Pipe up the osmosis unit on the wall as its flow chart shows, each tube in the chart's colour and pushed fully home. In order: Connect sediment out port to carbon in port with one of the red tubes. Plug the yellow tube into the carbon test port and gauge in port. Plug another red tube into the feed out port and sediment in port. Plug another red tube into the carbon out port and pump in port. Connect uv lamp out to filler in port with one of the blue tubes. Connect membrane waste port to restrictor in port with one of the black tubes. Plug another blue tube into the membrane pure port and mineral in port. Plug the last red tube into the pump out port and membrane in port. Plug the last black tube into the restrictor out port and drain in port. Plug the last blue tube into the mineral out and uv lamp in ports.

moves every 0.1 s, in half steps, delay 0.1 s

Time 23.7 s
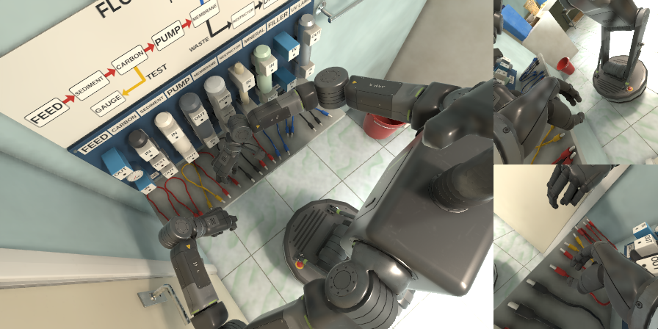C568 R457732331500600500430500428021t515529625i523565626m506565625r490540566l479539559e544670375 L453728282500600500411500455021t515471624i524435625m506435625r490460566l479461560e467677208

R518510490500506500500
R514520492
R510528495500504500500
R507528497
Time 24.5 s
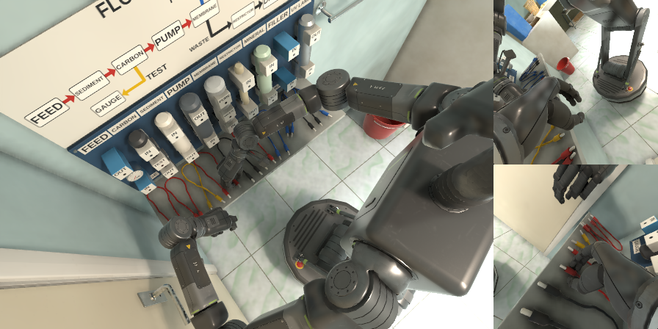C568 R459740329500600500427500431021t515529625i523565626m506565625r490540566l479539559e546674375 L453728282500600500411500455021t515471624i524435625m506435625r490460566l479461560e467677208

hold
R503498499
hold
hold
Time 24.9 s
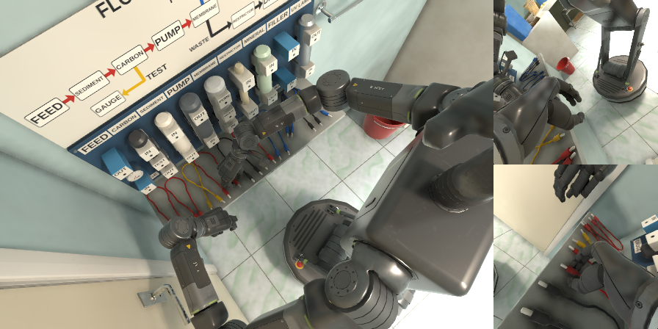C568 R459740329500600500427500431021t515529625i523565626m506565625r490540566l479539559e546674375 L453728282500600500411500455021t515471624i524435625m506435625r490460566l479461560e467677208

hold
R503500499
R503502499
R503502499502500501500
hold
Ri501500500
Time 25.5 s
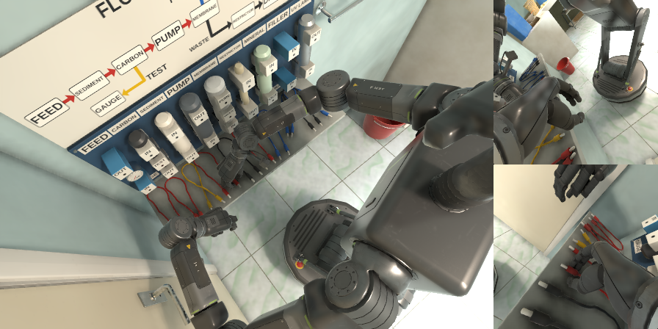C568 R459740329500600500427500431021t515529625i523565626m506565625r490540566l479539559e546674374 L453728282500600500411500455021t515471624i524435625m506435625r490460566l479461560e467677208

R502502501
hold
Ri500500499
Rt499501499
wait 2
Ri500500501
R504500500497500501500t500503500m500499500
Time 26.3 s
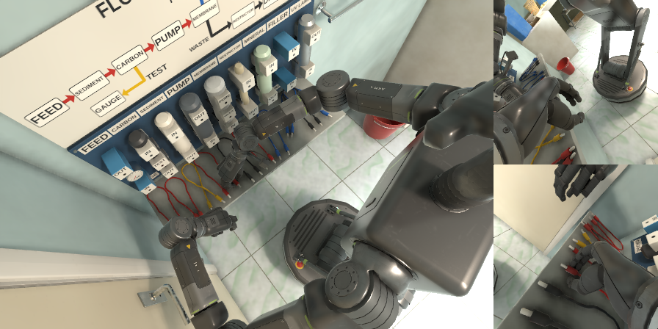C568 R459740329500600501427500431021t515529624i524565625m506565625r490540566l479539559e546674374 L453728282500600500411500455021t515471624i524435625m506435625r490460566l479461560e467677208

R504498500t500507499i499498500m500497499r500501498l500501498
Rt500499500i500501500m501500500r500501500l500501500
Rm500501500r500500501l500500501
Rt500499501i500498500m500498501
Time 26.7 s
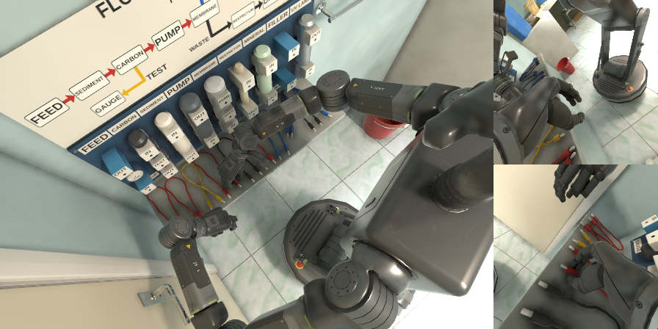C568 R459740329500600499427500431019t515531624i524564625m507564625r490540566l478539559e546675375 L453728282500600500411500455021t515471624i524435625m506435625r490460566l479461560e467677208

Rt500502501i500496500m500496500
Rt500503501m500495500
Rt500505500i500495500m500495500
Rt500506500i500496500m500495500
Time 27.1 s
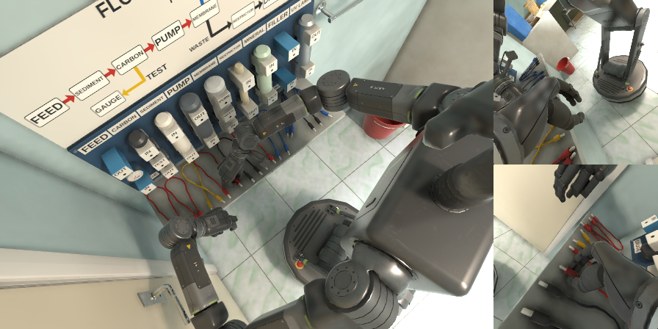C568 R460740329500600500427500431013t515532625i524560625m506559625r490540566l478539560e546674375 L453728282500600500411500455021t515471624i524435625m506435625r490460566l479461560e467677208

Rt500507499i500495500m500499500
Rt500502499
R503500499t500507498i500498499m500496498r500500499l501500499
Rt501511496i499496498m500494497r500500497l501500498
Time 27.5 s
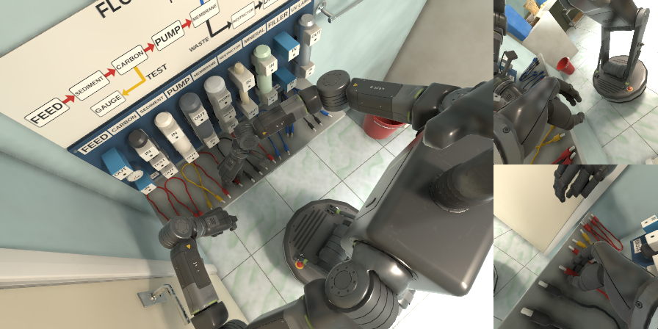C568 R459740329500600499427500431011t515533625i524558626m506559626r490540566l479539560e546674375 L453728282500600500411500455021t515471624i524435625m506435625r490460566l479461560e467677208

Rt501515496i499495498m499493497l501500497
R503498499t501514496r500500497
R505494496r500500497l501500497
R511490490r500500497
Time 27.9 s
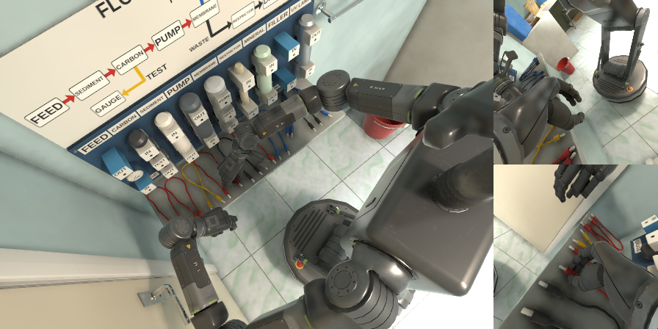C568 R460740329500600499427500431009t515534625i524558625m506558625r490540562l479539556e546674375 L453728282500600500411500455021t515471624i524435625m506435625r490460566l479461560e467677208

R526486474500504500500r500500497l500500498
R540486459500506500500t501512496r500500497l500500498
R550494446499508502500
R552502440499506502500r500501498l500501498e529550495
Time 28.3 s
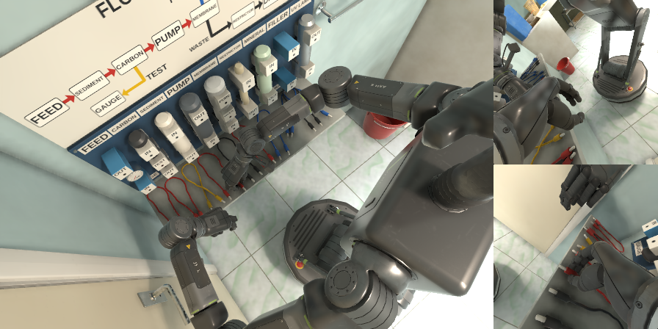C568 R464738323500600500426500433009t515534625i524558625m506558625r490540559l479539554e548674377 L453728282500600500411500455021t515471624i524435625m506435625r490460566l479461560e467677208

R547510447500508500500e546598468
R538512458e550612451
R528510475500506500500t501506499i499497499m500497499e538580458
Rt500500501i500499500m500499500r500499501l500499501e518538476
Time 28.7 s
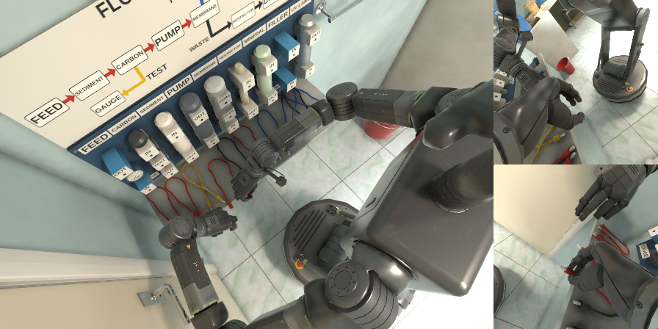C568 R472740314500600499423499436009t515534624i524558625m506558625r490540558l479540552e555687373 L453728282500600500411500455021t515471624i524435625m506435625r490460566l479461560e467677208

R505500496t500499500i500501500m500501500
Rt500499499i500502500m500502500
Rt500499499i500503500m500503500
Rt500498500i500503500m500503500
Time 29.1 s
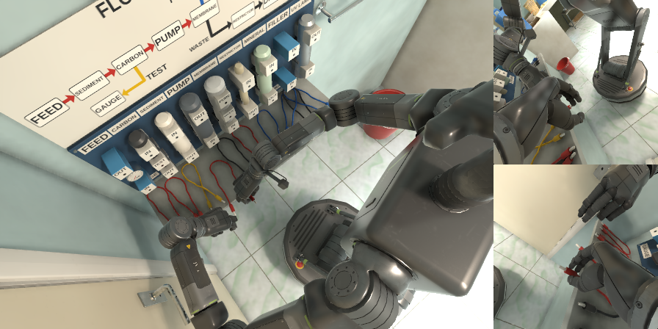C568 R473741313500600499422499437013t515532624i524560626m506560626r490539559l478539553e558692370 L453728282500600500411500455021t515471624i524435625m506435625r490460566l479461560e467677208

Rt500495500i500506500m500506500r500500502l501500502
Rr500500504l501499502
Rr500500503l500501504
Rr500500502l500500503
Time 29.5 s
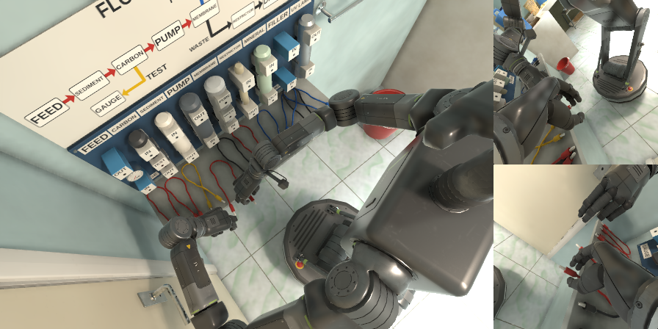C568 R473741313500600499422499437023t515527625i524566626m506566626r491539562l479539556e558692370 L453728282500600500411500455021t515471624i524435625m506435625r490460566l479461560e467677208

Rr500500502l500500503
Rl500500502
Rr500500502
hold
R502500504495500497500r500501501
R499502506484500488500r499501501
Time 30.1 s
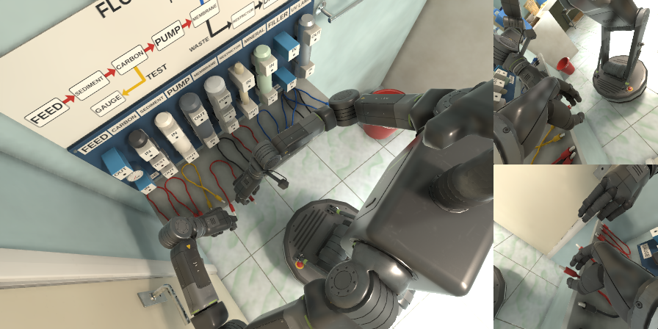C568 R473741313500600499422499437024t515527624i524566626m506566626r491539565l478539559e558692370 L453728282500600500411500455021t515471624i524435625m506435625r490460566l479461560e467677208

R496504510472500478500
R492506514459500467500
R492506514456500465500
R491504511461500468500
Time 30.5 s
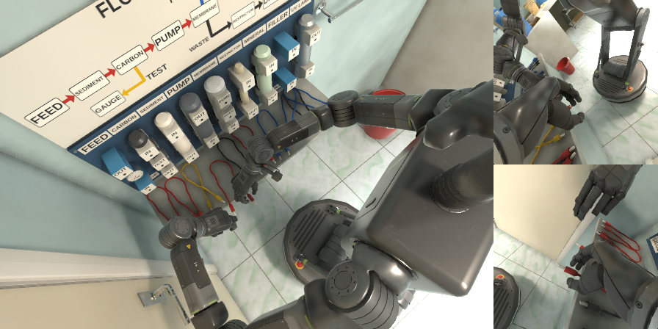C568 R473742314513598484422500437024t515527624i524566626m506566626r490540566l478539559e556692369 L453728282500600500411500455021t515471624i524435625m506435625r490460566l479461560e467677208

R497502505473500479500
hold
hold
R502498501500500500500
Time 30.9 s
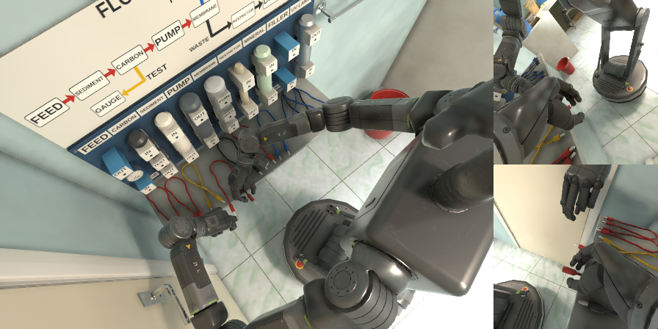C568 R472743315528590465422499437024t515527624i524566626m506566626r490540566l478539559e551691364 L453728282500600500411500455021t515471624i524435625m506435625r490460566l479461560e467677208

R502498501
hold
hold
hold
R504496500
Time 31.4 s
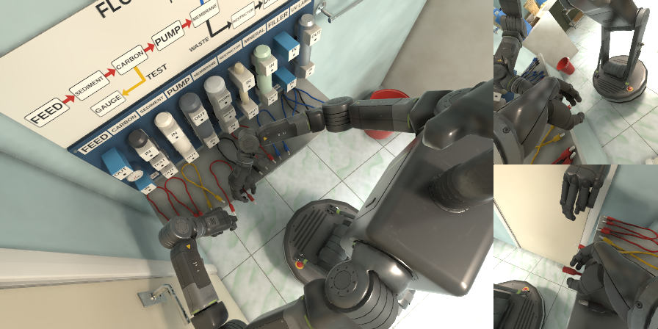C568 R472743315528589465422500437024t515527624i524566626m506566626r490540566l478539559e551691364 L453728282500600500411500455021t515471624i524435625m506435625r490460566l479461560e467677208

R504494500502502501500t500503500i500496500m501496500
Rt500505500i500494500m501494500
R504498500t500505500i500494500m500494500
Rt500505500i500494500m500494500
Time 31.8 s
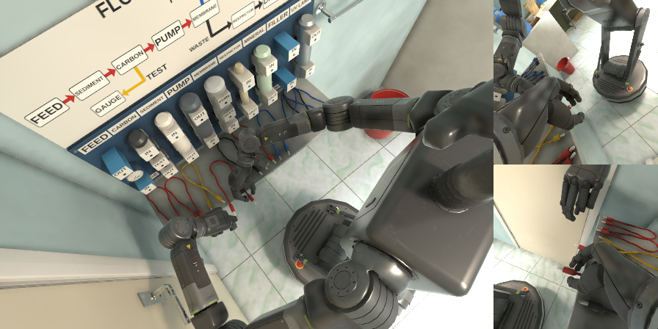C568 R472742315527590465422500438015t515531624i524561626m507561626r490540566l478539559e552691365 L453728282500600500411500455021t515471624i524435625m506435625r490460566l479461560e467677208

Rt500505500i500494500m500494500
Rt500505500i500494500m500494500
Rt500501499i499497499m500498499
Rt501506498i499497498m500497498
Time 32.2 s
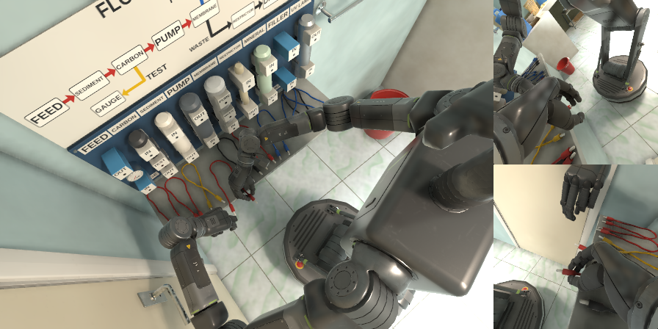C568 R472743315527590465422500438009t515532625i524556626m507556626r490540566l478539559e552691365 L453728282500600500411500455021t515471624i524435625m506435625r490460566l479461560e467677208

Rt501511496i499496498m499496497r500501498l501500498
Rt501514496i499494498m499495497r500500497
Rl501501497
Rr500500497
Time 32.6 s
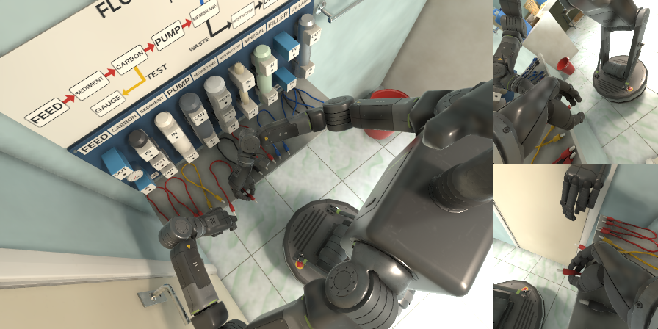C568 R472743315527590465422500438007t515534624i524557626m506556625r490540563l479539557e552691365 L453728282500600500411500455021t515471624i524435625m506435625r490460566l479461560e467677208

Rr500500497l501500498
Rl500500498
Rr500500497l500500498
hold
Rr500501497l500501498
hold
R502492501
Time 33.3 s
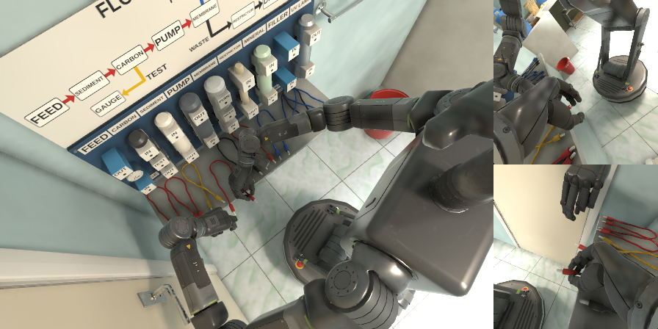C568 R472743315527590465422500438007t515535624i524557626m506556625r490541558l478541553e552691365 L453728282500600500411500455021t515471624i524435625m506435625r490460566l479461560e467677208

R501480503r500501499l500501498
R502468508
R508458517
R519462526i498493498r500501499 L503498499499504502500
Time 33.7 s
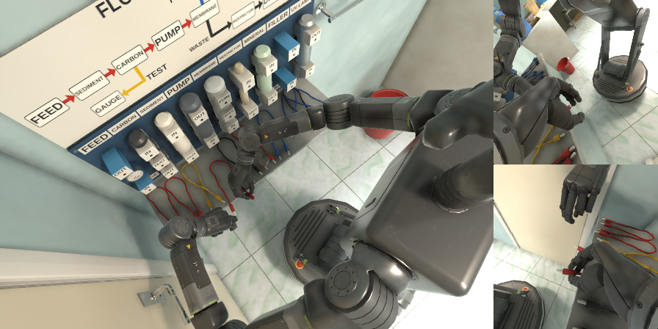C568 R472738316527590465422500438007t515535624i524557626m506556625r490542557l478542551e552690367 L453728282500600500411500455021t515471624i524435625m506435625r490460566l479461560e467677208

R532472532 L503498499499506502500
R544486535 L503498507499510502500
R549494535 L506500518500510500500
R545498530 L508502536500512500500
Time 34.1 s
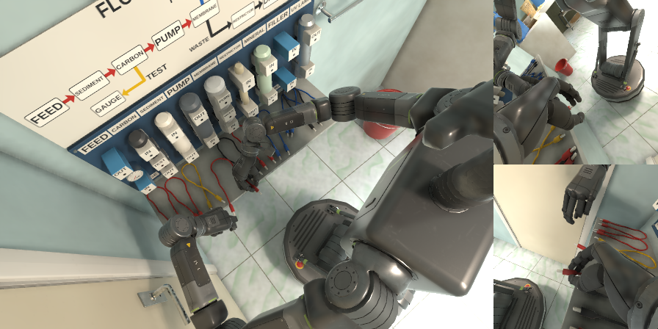C568 R479734322527590466421500438007t514534624i524556626m506556625r490542556l478542551e559690374 L453728283500600500408500460021t515471624i524435625m506435625r490460566l479461560e466678210

R533498523 L509506553500512500500
R521498515 L508508571499512502500
L508512581500512500500
L506512581500510500500
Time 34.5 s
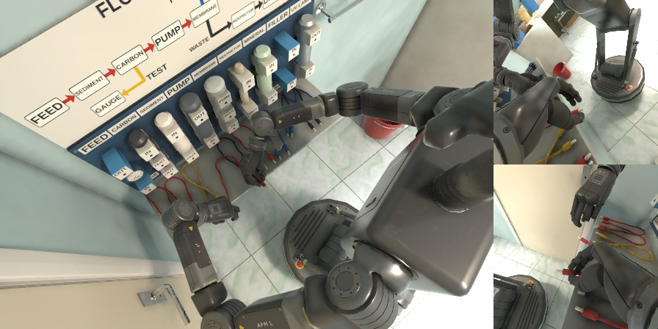C568 R484735326527590465421500438007t514534624i524556626m506557625r490542556l478542551e563690377 L454730295500600500405500467021t515471624i524435625m506435625r490460566l479461560e464681223

L502512577500508500500
L496510566501506503500
L489508552
L489504533
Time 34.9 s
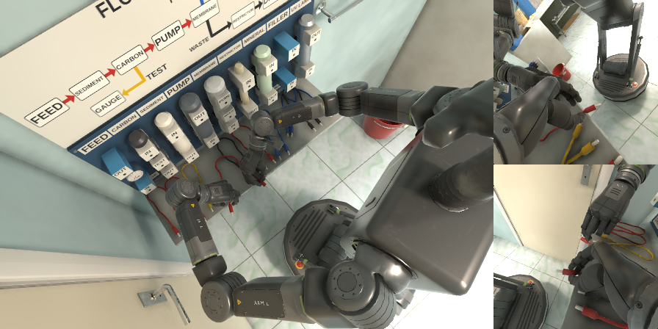C568 R484735326527590465422500438007t514534624i524556626m506557625r490542556l478542551e563690377 L454733308499600500404499472021t515471624i524435625m506435625r490460566l479461560e463683237

L491500518
L497500508500500500500
L501498503
hold
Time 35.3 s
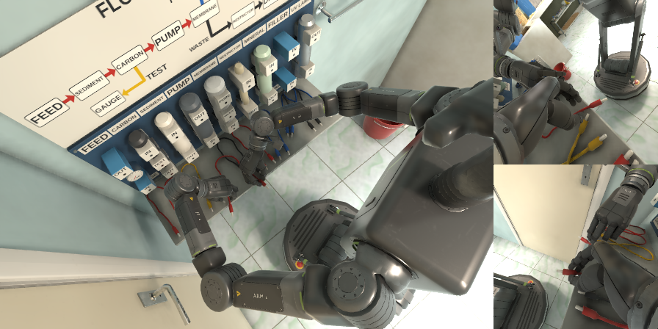C568 R484735326527590465422500438007t514534624i524556626m506557625r490542556l478542551e563690377 L452733310500600500404500472021t515471624i524435625m506435625r490460566l479461560e463682240

hold
hold
L505498492500502500500
L510500485500506500500
L514506474500508500500
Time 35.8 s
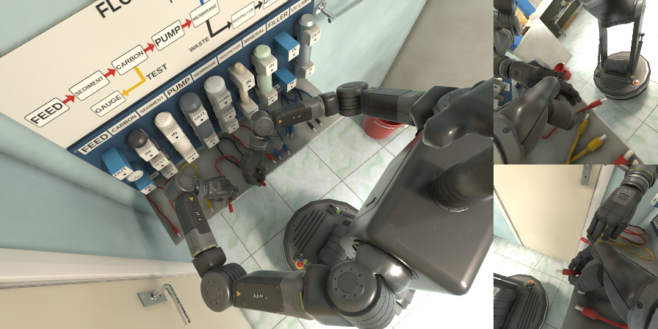C568 R484735326527590465422500438007t514534624i524556626m506557625r490542556l478542551e563690377 L453733309500600500404500473021t515471624i524435625m506435625r490460566l479461560e463682239

L516514470500510500500
L515530472500508500500
L511540479500508500500
L507540488
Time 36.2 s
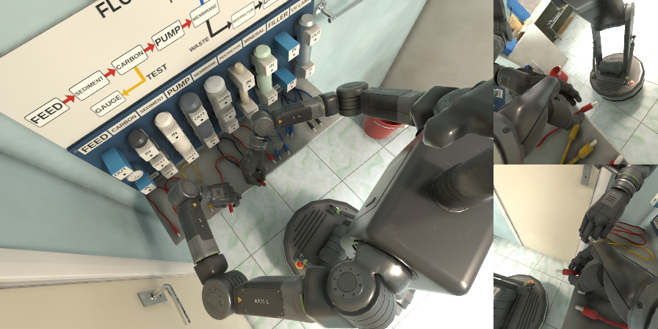C568 R484735326527590465422500438007t514534624i524556626m506557625r490542556l478542551e563690377 L455738304500600500402500478021t515471624i524435625m506435625r490460566l479461560e464684235

Rt502511497i498492497m500495498r499501500 L505528496t500498500i500502500m500503500
L503514499t500496500i500505500m500505500
Lt500496500m500505500
Lt500496500i500505500m500505500
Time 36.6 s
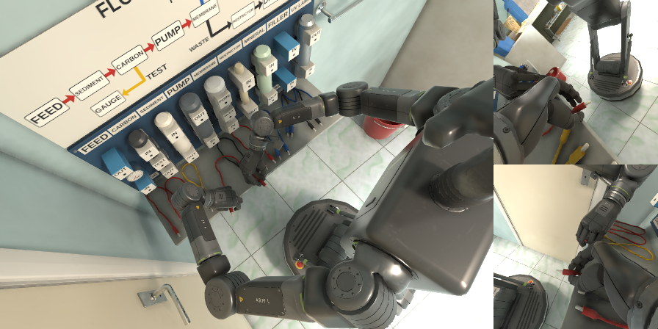C568 R484735326527590465422500438007t514534624i523556626m506556625r489543556l478542551e563690377 L455743303500600500402500479013t515468624i524439625m506440625r490460566l479461560e465685235

L503498499t500496500i500505500m500505500
Lt500501500i500505500m500503500
Lt500497499i499501499m500501499
Lt501492498i499502499m500503498r500500498l500500498
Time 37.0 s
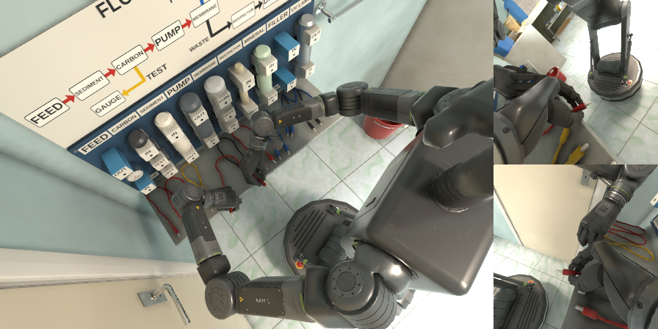C568 R484735326527590465422500438007t514534624i523556626m506556625r489543556l478542551e563690377 L455743303500600500402500479011t515469625i524443626m506442626r490460566l479461560e465685235

Lt501486496i499503498m500504497r500500497l501500497
Lt501488496r500500497
L503496499t501488497i499506498m499506498r500500497l501499497
L503488499500498500500t501489497r500500497
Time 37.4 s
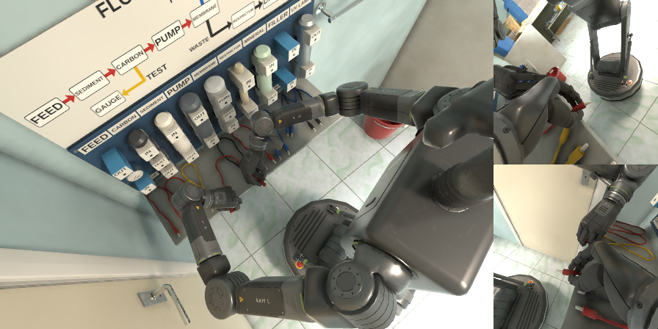C568 R484735326527590465422500438007t514534624i523556626m506556625r489543556l478542551e563690377 L455743303500600500402500479009t515466624i524441625m507441625r490460563l479461557e465685235

L503478499500496500500r500500497l500500498
L503472495500488500500r500500497l500500498
L504474490500480500500
L504488486500472500500r500499497l500499498
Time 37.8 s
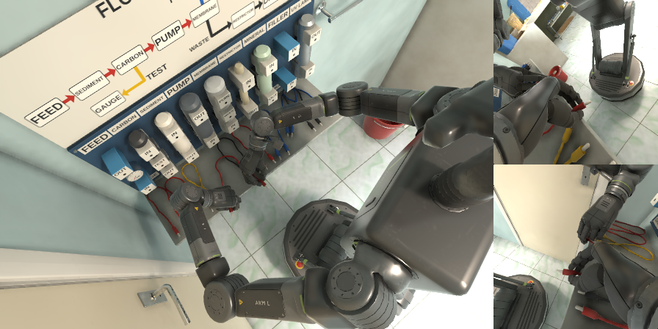C568 R484735326527590465422500438007t514534624i523556626m506556625r489543556l478542551e563690377 L455739302500600500404500473009t515466624i524442625m506442626r490460559l479460554e465684232

L504500486502470501500
L503510488500474500500
L504512490500480500500t501492498i499504499m500504498l500500499
L502508497500488500500t500497499i500501499m500502499
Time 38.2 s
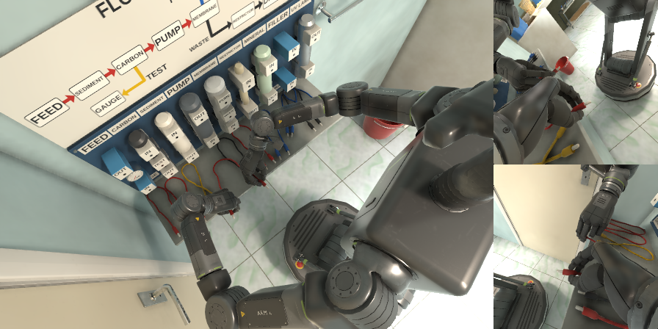C568 R484735326527590465422500438007t514534624i523556626m506556625r489543556l478542551e563690377 L455740300500600500410500457009t515466624i524441625m506442626r490459558l478459552e466685226

Lt500501500i500499500m500499500r500500501l500500501
L502498501t500501500i500499500m500499500l500500501
Lt500502500i500498500m500498500
Lt500502500i500497500m500498500
